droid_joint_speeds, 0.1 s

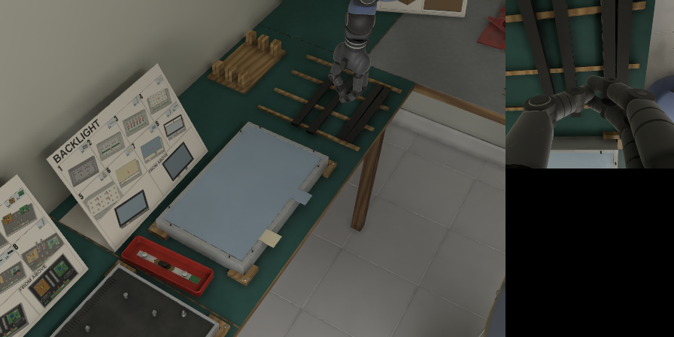R joints 94 61 -110 93 -71 -1 -51, 760 -537 109, 5 -1 -100, -99 13 -5, 0, tips 0 -4 174, 15 5 177, -15 5 176. Torso joints 766. Base. Camera 233 793 1304, 36 -57 -74, -84 -54 0

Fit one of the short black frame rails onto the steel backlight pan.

[-0.04, 0.07, -0.02, -0.01, 0.06, 0.00, -0.16, 1.00, 0.000, -0.061, 0.036, 0.000, 0.042, 0.027, 0.000, 0.043, 0.026, -0.001, 0.000, 0.000, 0.00]
